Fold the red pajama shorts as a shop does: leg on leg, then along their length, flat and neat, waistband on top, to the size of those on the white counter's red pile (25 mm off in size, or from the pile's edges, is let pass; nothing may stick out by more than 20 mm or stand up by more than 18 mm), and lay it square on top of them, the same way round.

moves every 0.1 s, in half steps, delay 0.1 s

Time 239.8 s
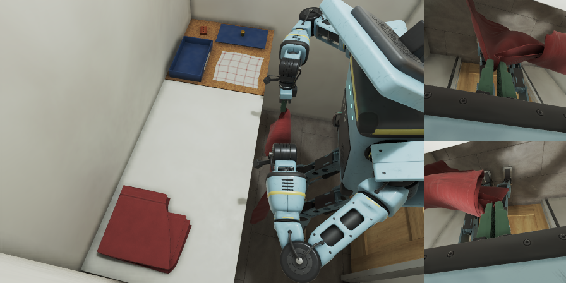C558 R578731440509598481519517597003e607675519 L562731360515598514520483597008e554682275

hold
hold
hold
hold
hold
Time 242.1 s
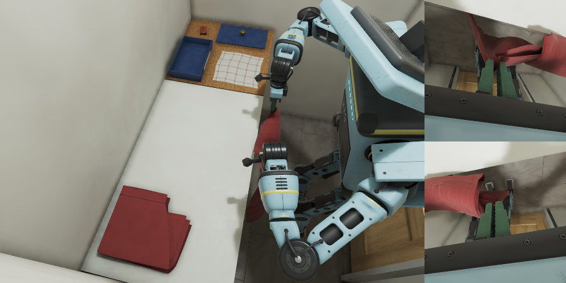C558 R563731442499598482520518596003e603674518 L547731362506598516519483597008e552680277

R451502509503502512500 L450502508503498512500
R455502507504502515500 L455502507502498514500
R461504506502502514500 L461504506502498514500
R469506505502502514500 L469504505502498514500
R476506505502504514500 L476506505504498515500
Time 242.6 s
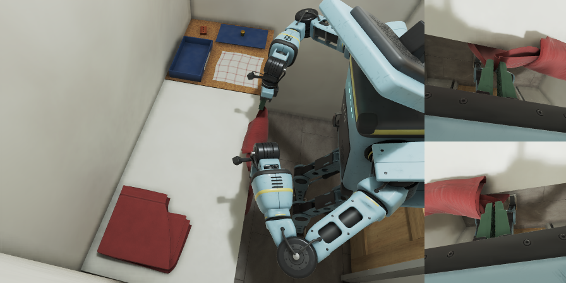C558 R552732444486598485519518596003e602675516 L535732364493598519520483597008e551680278

R488510503503504512500 L486510502502498514500
R497516500503502512500 L496514499502498511500
R504526498503500510500 L504526498503498510500
R508538499503502507500 L508538499501498508500
R513546499501502506500 L511544498501498508500
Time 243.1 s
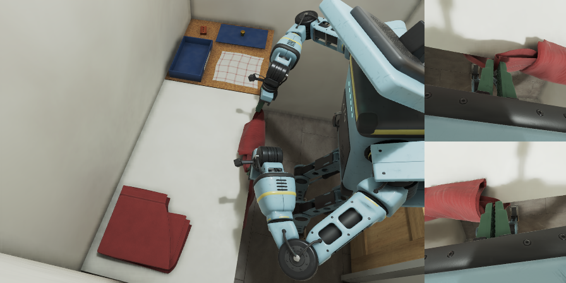C558 R551739444476596488520517597003e603678516 L535739364483596520520483597008e554684277

R514546498500502507500 L514544498503498507500
R516538499501500506500 L517538497501498506500
R517528497501500506500 L517528497501500506500
R520520497501502506500 L520522497501500506500
R525516496 L522516496e507506493
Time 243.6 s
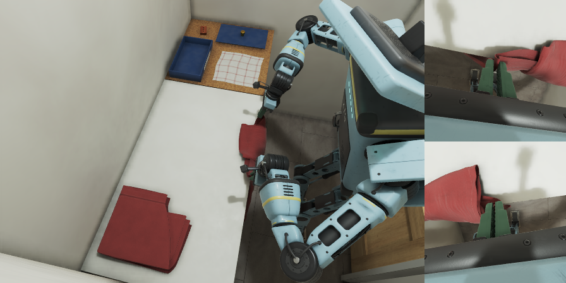C558 R555748443470595489520518596003e607684517 L539748364477595521520483597008e557689275

R527512497500500503500 L525512496500498503500e506504495
R525510496500500503500 L525508496
R522508496 L524506495500500503500
R522504496 L521504495
L512502497
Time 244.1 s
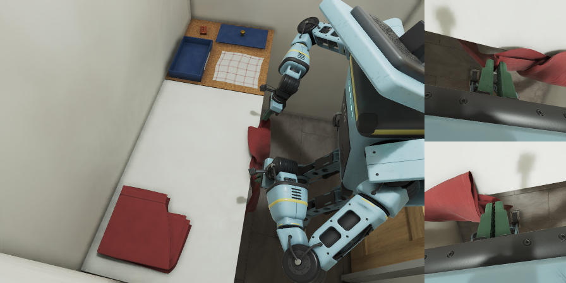C558 R561751443469594489520518596003e610685517 L545751363475594522520483597008e559691274

R506500499502500501500
hold
R500500500
hold
hold
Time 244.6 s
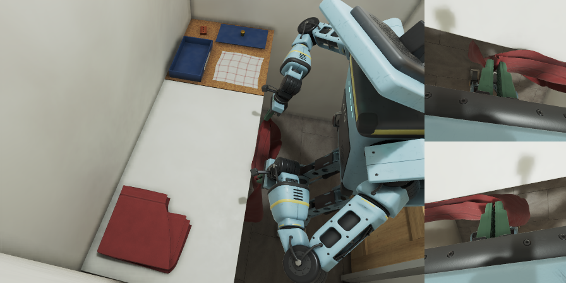C558 R562751442468594490520517597003e610686517 L546751363475594522520483597008e560691274

hold
hold
hold
hold
hold
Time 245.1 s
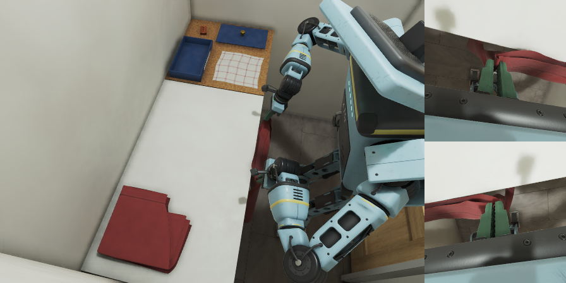C558 R562751442468594490520517597003e610686517 L546751363475594522520483597008e560691274

hold
hold
hold
hold
hold
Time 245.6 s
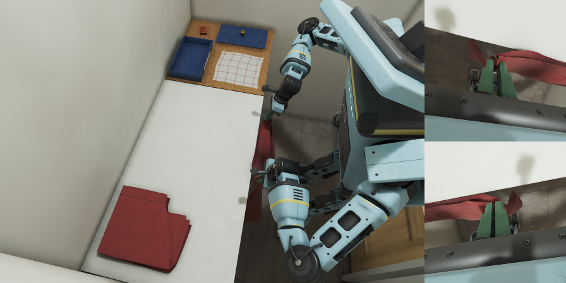C558 R562751442468594490520517597003e610686517 L546751363475594522520483597008e560691274

hold
hold
hold
hold
hold
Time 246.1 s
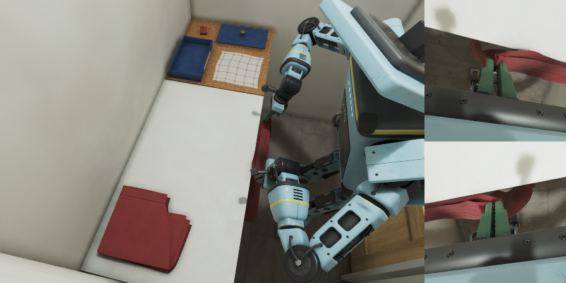C558 R562751442468594490520517597003e610686517 L546751363475594522520483597008e560691274

hold
hold
hold
hold
hold
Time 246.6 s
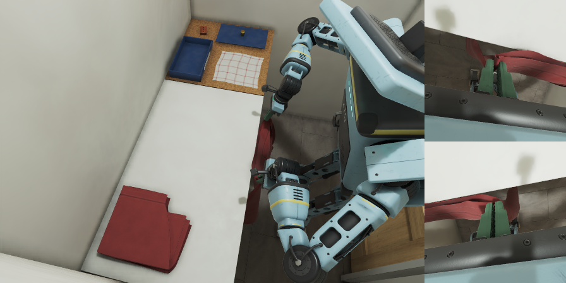C558 R562751442468594490520517597003e610686517 L546751363475594522520483597008e560691274

hold
hold
hold
hold
hold
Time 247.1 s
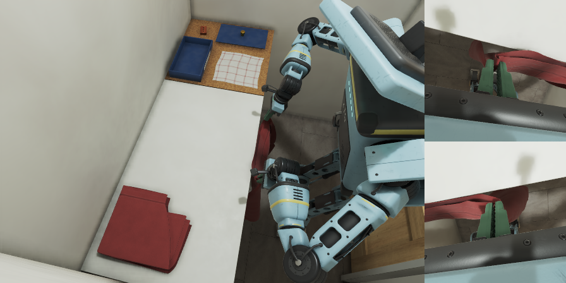C558 R562751442468594490520517597003e610686517 L546751363475594522520483597008e560691274

hold
hold
hold
hold
hold
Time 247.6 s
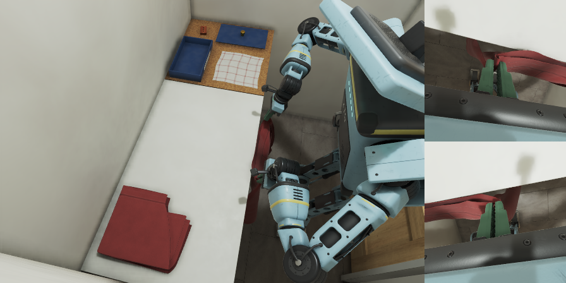C558 R562751442468594490520517597003e610686517 L546751363475594522520483597008e560691274

hold
hold
hold
hold
hold
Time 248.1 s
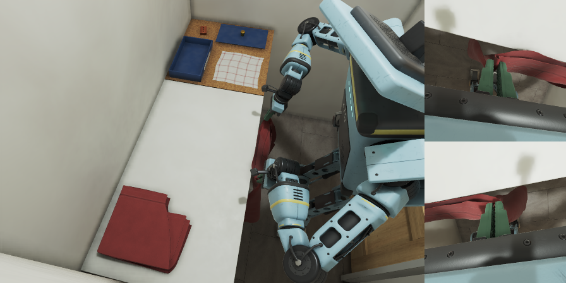C558 R562751442468594490520517597003e610686517 L546751363475594522520483597008e560691274

hold
hold
hold
R490498503 L490498503
R479496505499500502500e490490500 L482496504502500501500
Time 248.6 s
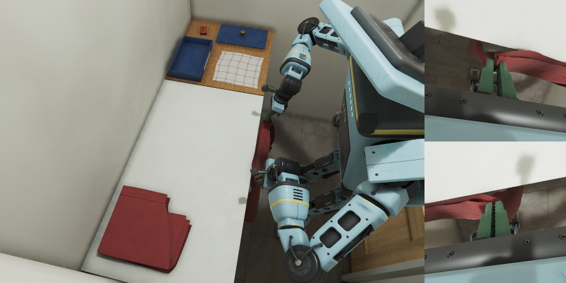C558 R561751443468594490520517597003e610686517 L545751363475594522520483597008e559691274

R474494506 L474494506500500503500
R471494506 L469494505
R465492507500502503500 L465492507
R464492506 L463494507500500503500
R463494507 L460494508
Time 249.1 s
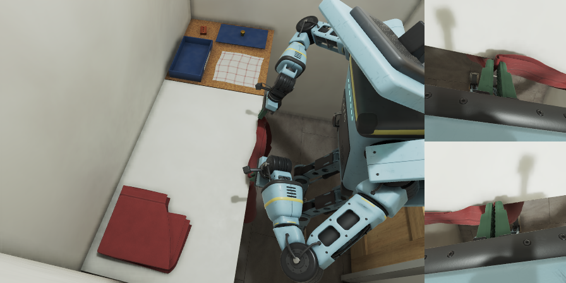C558 R553749444466594490520518596003e607684517 L536749365473594522520483596008e557690276

R457494511500500503500 L457494508500498503500e487488511
R455496512 L456496510
R453498510500502503500 L452498512500500503500
R450500511502502504500 L449500510500500503500
R446498513 L445498512502500504500
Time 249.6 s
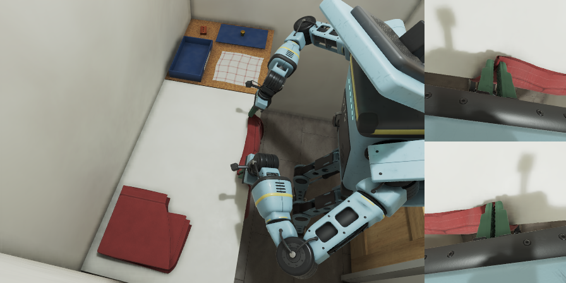C558 R540749447464593491520517596003e603683514 L524749367471593522520483597008e554688280

R445498512500500503500 L443498513502500504500
R443500513499502504500 L443500513
R445500514 L443500513500500503500
R445500514502500504500 L443502513501500506500e484494523
R443500513502500504500 L443500513
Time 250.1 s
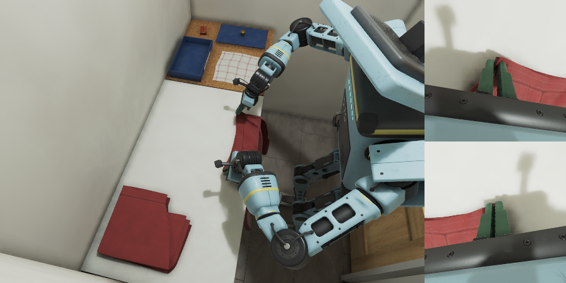C558 R525748451462592491520517596003e597683511 L508749371468592523521483596008e550688286

R442502515502502504500 L443500513500498503500
R442502515 L442500515502498504500
R444502516499502504500 L442502515
R445502514 L443502513500500503500
R445502514502500504500 L445502514499500504500
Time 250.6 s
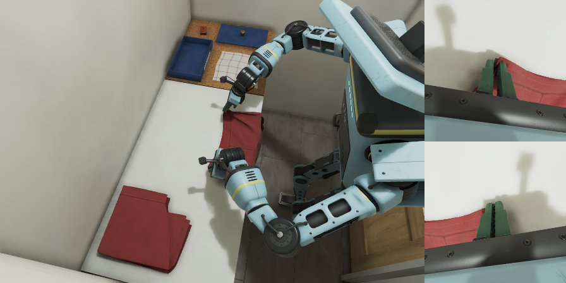C558 R510749455459591492521518596003e591683506 L492749375466591524520483596008e546688294

R448502514502500504500 L448504514501500506500
R451502514 L451504514e487494532
R453504513500502503500 L452504512
R456504513 L453502513500500503500
R459506512500502503500 L459506512500500503500
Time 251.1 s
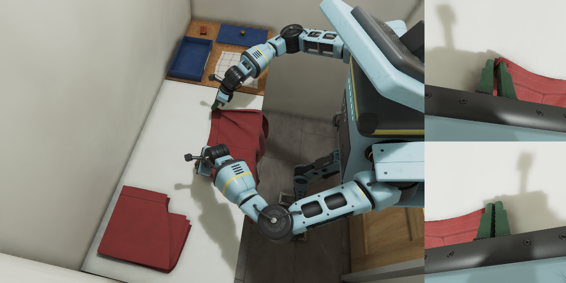C558 R496750458457590493521517596003e585683500 L479750378464590524521483596008e543687303

R462502512 L463502510
R469502509500500503500 L467502508500498503500
R474502506500500503500 L473502507
R485502504 L484502505500500503500
R494500501
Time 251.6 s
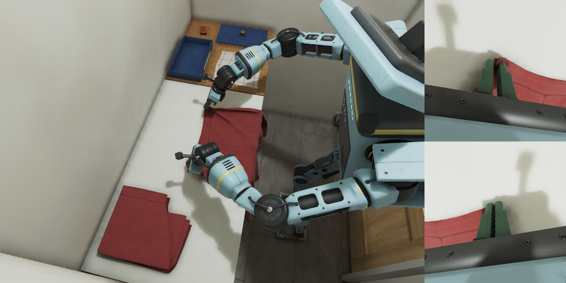C558 R488751460455589494521517596003e581684495 L471751380462589524521483596008e541687310

hold
hold
hold
L498500499
R499498502 L498498499
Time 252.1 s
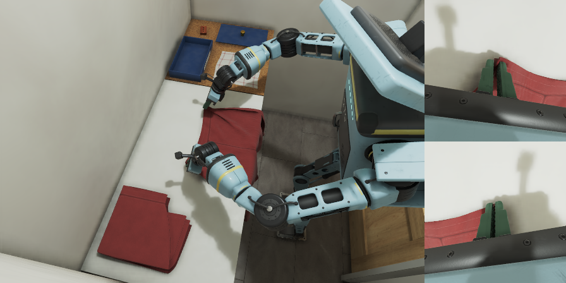C558 R488751460455589494521517596003e581684495 L471751380462589524521483596008e541687309

R497496500e497498508 L498496499e492500494
Re495504514 L499496502e488508489
R500498500e496514519 L500500500e488518486
Re498516520 L497492500e486518485
Re496520519 Le486522485
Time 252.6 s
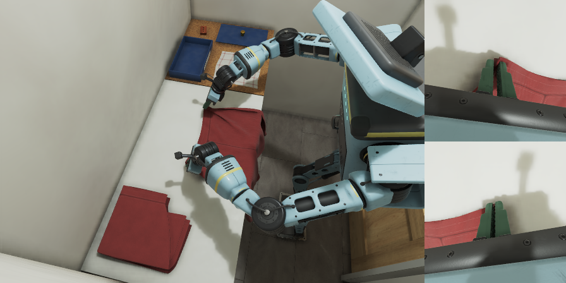C558 R488751461455589494521517596003e580686499 L471751380462589524521483596008e539690307

Re495526521 Le483526485
Re495528521 Le483528485
Re494528518 Le485530487
Re495526516 L499496502e485528489
R500500500e495528514 Le487530491
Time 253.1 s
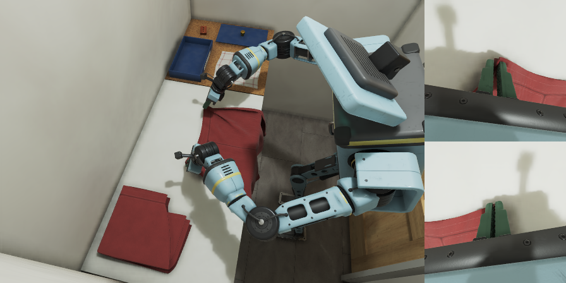C558 R488750461455589494521517596003e578694504 L471750380462589524521483596008e535698303

Re496528512 L500500500e489530492
Re495526511 Le489526495
Re496526509 Le489526495
R500502500e495524506 L498500499e491524496
Re496518505 L500502500e494518498
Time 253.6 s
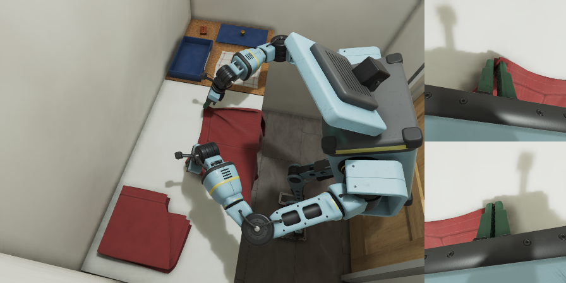C558 R488751461455589494521517596003e577701506 L471751380462589524521483596008e532706301

Re498514503 Le496514499
R500502500e498512503 Le496512499
Re499512502 L500504500
hold
L498500499
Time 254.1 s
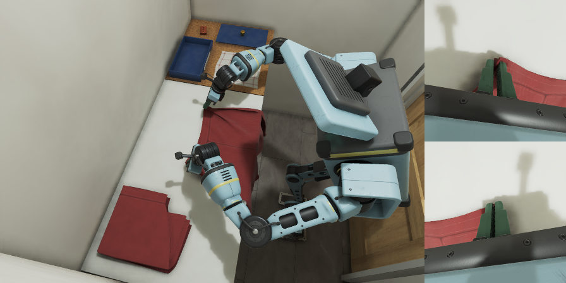C558 R488750461455589494521517596003e577704507 L471751380462589524521483596008e531709301

hold
hold
hold
hold
hold
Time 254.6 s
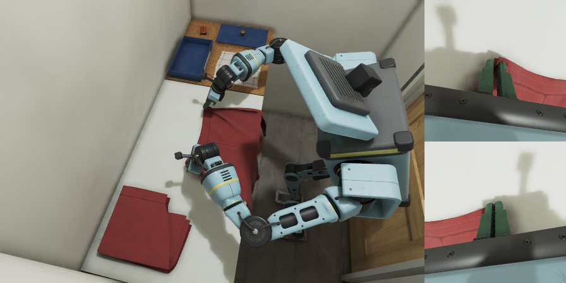C558 R488751461455589494521517596003e577704507 L471751380462589524521483596008e531708301

B507499500
B520499500
B535498499
L492508501500500497500 B547497498
B554497498
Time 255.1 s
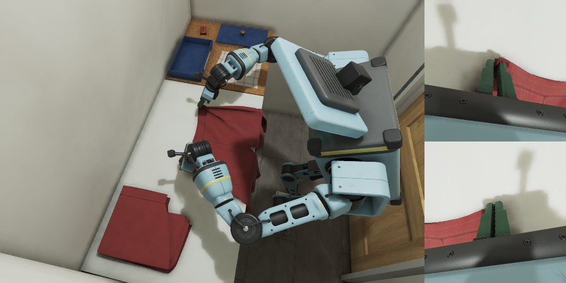C558 R476751464455589494521517596003e564704511 L458751384462589524521483596008e518709305

B557497498
B554497498
B547497499
B537498499
B523499499
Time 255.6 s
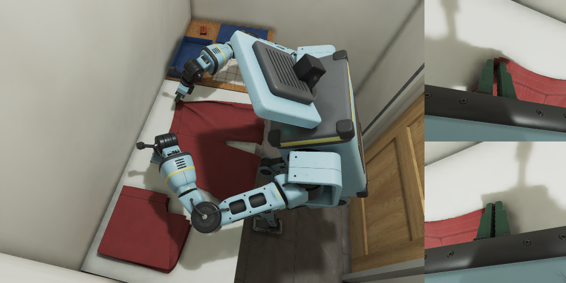C558 R449751473455589494522517596003e538704518 L431751393463590524521483596008e490708313

hold
L506496499
hold
hold
hold
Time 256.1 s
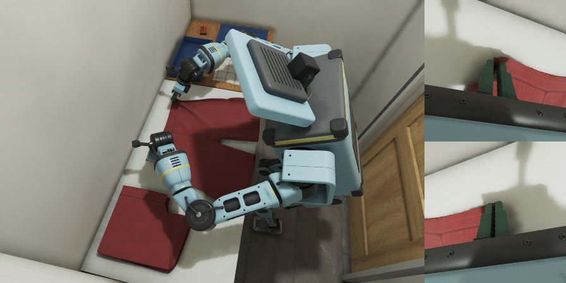C558 R448751473455589494522517596003e537704519 L430751393462589525522483596008e489708313

hold
hold
hold
hold
R492502501 L492502501
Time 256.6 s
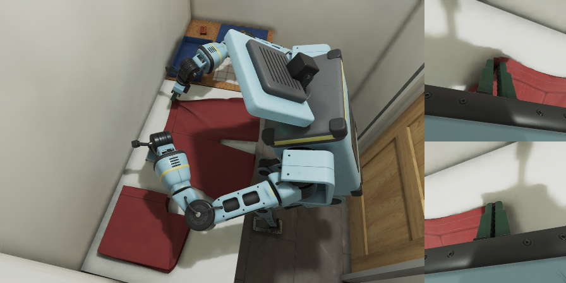C558 R447751473455589494522517596003e536704519 L429751393463589525522483596008e489709313

R483502503502500501500 L484504501497500500500
R478504504503500500500 L478504504494500501500
R474506506503500500500 L476506502493500503500
R472506504504500501500 L476508502493500503500
R473508503 L474510501493498503500
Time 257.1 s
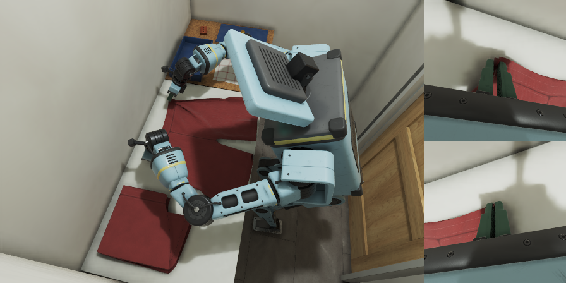C558 R441752474455589496522515596003e533704515 L424753394462590520522487597008e487708318

R476508502503500502500 L476510502493498503500
R481508506504500501500 L480512503494500501500
R486510505504500501500 L484512501494500501500
R490510503504500501500 L488512499493500503500
R496512499506500499500 L493512500493500503500
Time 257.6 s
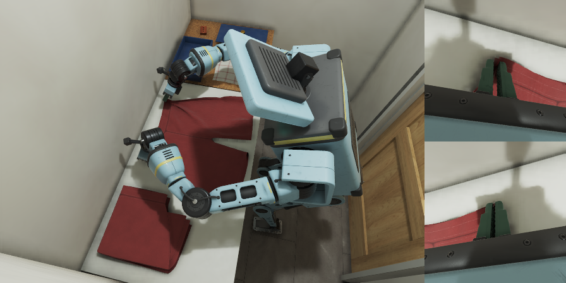C558 R437755475455589499522512597003e530705511 L419756394460591515521494597008e486708324

R497512500506500499500 L496514499493500500500
R499510502 L497514498493500500500
R499510502503500500500 L497512498494500501500
R500510500504500498500 L498510499496500499500
R500508500504500498500 L500510500496500499500
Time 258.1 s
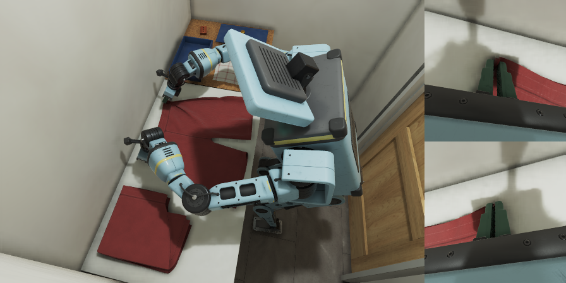C558 R436757475456590503522508597003e529705510 L418759394460591510522499598008e486709327

hold
L498504499
hold
hold
L500504497500500500507
L497504493499500502514
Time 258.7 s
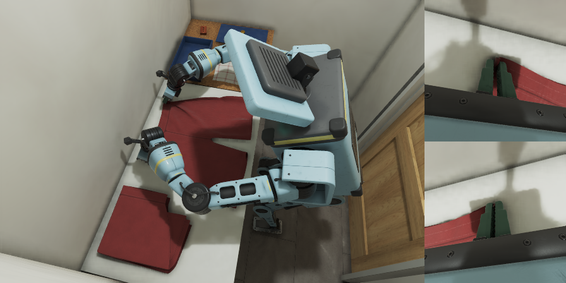C558 R436758475456590503522507597003e528705510 L418759394460591509522500598011e486709327

L497504490497500500500
L499504492498500499507
L497504490
L497504493498500499506
L499504492
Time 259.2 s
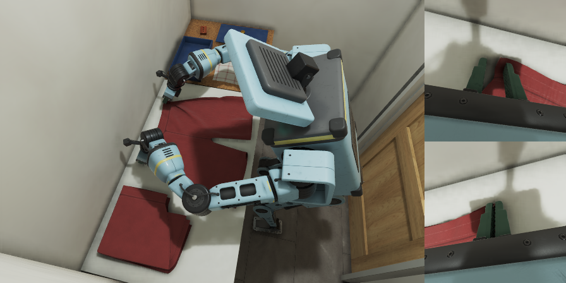C558 R436758475456590503522507597003e528705510 L417759391460591508522501598035e486708326

L499504492499500502507
L497504490
L499504492500500500507
L497504490
L499504492498500499507
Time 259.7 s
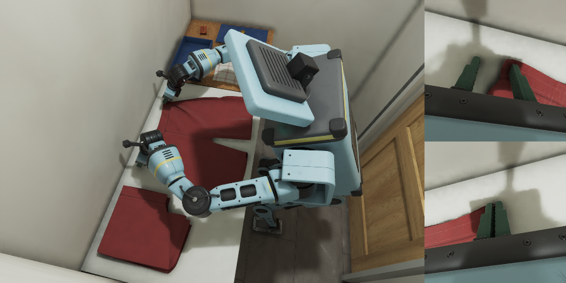C558 R436758475456590503522507597003e528705510 L417759389460591508522501598049e486709324

L497504490
L497504493
L499504494
hold
hold
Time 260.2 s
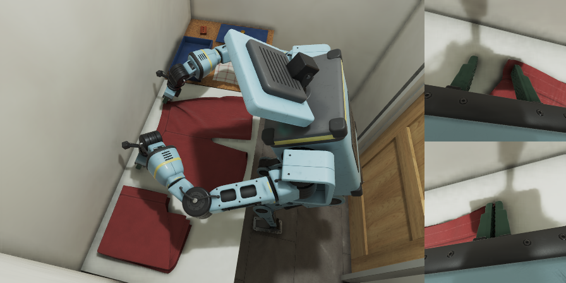C558 R436758475456590503522507597003e528705510 L416759388460591507522502598056e486709323

hold
L500496497500500500500
L500488497501500498496
R500502500 L500480500e498486496
L501476498502500501496e496480492
L504476495e499488487
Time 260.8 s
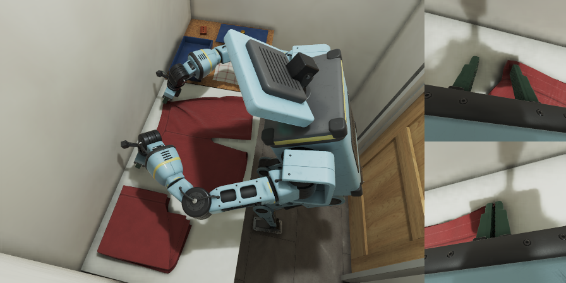C558 R436758475456590503522507597003e528706510 L417755388460591508522501598048e486706322

L505478489501500498495
L507482483501500498500
L506482477500500500497
L508486476
L508490479
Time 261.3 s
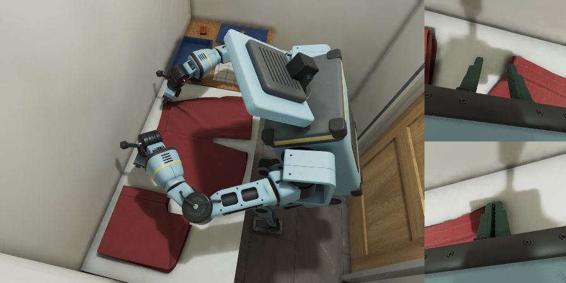C558 R436758475456590503522507597003e528706510 L419750383460591509522500598040e487704316

L505496486
hold
hold
L515490503500502497500
L531478508498504496500
